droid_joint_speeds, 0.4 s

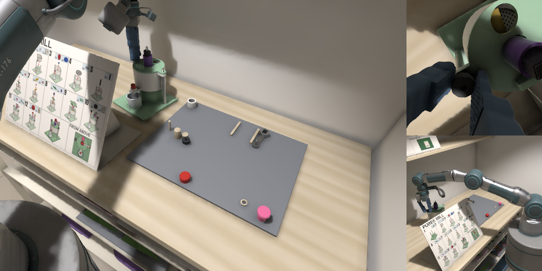R joints -26 64 37 -3 88 -104, 683 310 157, -12 -11 -99, -75 -64 17, 23. Torso joints 234. Base. Camera 113 -322 546, 64 36 -68, 54 -84 6

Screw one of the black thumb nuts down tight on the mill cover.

[0.07, -0.03, 0.06, 0.25, -0.06, 1.33, 0.85, 0.000, 0.000, 0.000, 0.000]
